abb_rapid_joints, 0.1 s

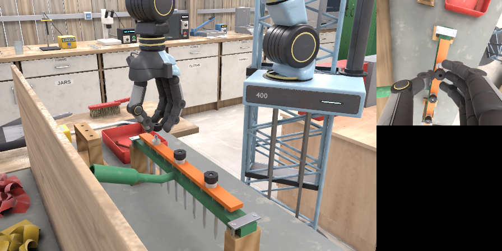R joints 45 19 21 121 -10 41 -171, 531 -243 206, 0 0 -100, -89 45 0, 21, tips 0 -21 176, 30 14 176, 0 24 179, -30 11 176. Torso joints 524. Camera 1210 144 495, -85 -38 -36, -40 92 -1
MoveAbsJ [45.2,19.3,20.8,121.1,-10.3,41.2,-171.2], vmax, fine, tool0;
g_MoveTo 21.4;
Set_thumb [0.0,-21.2,175.5];
Set_index [30.3,13.8,176.2];
Set_middle [0.0,23.5,179.3];
Set_ring [-30.3,11.4,176.0];
Set_torso [523.9];

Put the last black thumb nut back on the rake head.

MoveAbsJ [47.0,19.9,22.6,121.2,-11.5,40.9,-170.4], vmax, fine, tool0;
g_MoveTo 6.7;
Set_thumb [0.0,-13.1,173.0];
Set_index [30.3,13.7,176.2];
Set_middle [0.0,8.5,174.3];
Set_ring [-30.3,11.7,176.1];
